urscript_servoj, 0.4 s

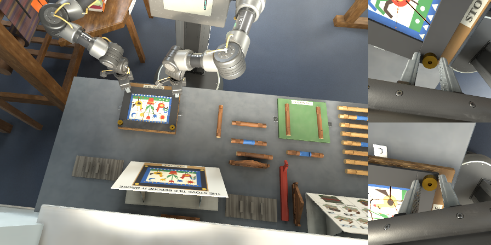R joints 92 36 -115 120 -69 -10 54, 428 -249 55, 0 0 -100, -89 -46 0, 33. L joints 94 -3 -115 106 -64 -3 -56, 405 4 54, 0 0 -100, -96 -29 0, 33. Torso joints 684. Base. Camera 976 147 1179, -35 -6 -94, -20 98 1
servoj([1.6101, 0.6327, -2.0045, 2.0883, -1.1967, -0.1697, 0.9368]) # right
rq_move(179) # right
servoj([1.6410, -0.0584, -2.0138, 1.8424, -1.1186, -0.0458, -0.9744]) # left
rq_move(179) # left
set_torso([0.684])
set_base([0.000, 0.000, 0.0000])

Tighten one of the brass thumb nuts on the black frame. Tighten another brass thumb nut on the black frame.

servoj([1.6350, 0.6182, -2.0565, 2.0849, -1.1525, -0.1687, -0.0398]) # right
servoj([1.5715, -0.0316, -1.9283, 1.8284, -1.2201, -0.0888, -0.0149]) # left
set_torso([0.687])
set_base([0.000, 0.000, -0.0002])
